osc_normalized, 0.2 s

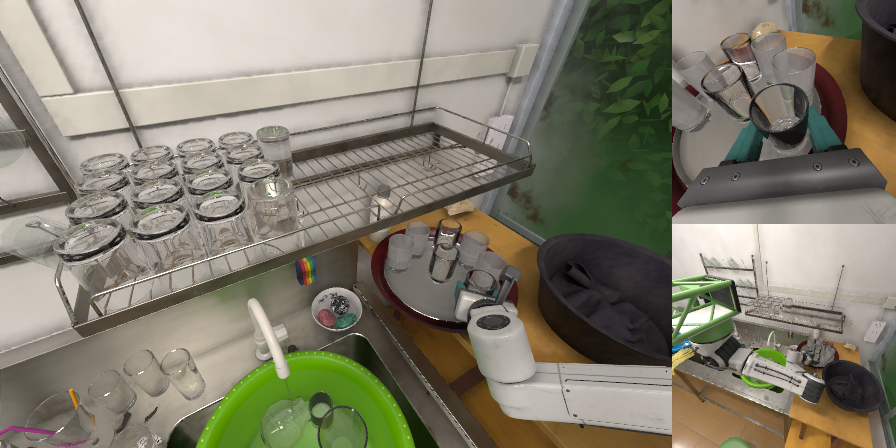R 841 -232 504, 71 -51 -49, -58 -82 0, 60. Base. Head -15 38. Camera 526 172 1015, 76 -21 -62, -26 -97 0

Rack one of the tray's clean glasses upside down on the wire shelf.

[0.000, 0.000, 0.000, 0.000, 0.000, 0.000, -0.06, 0.000, 0.000, 0.000, 0.000, 0.000]
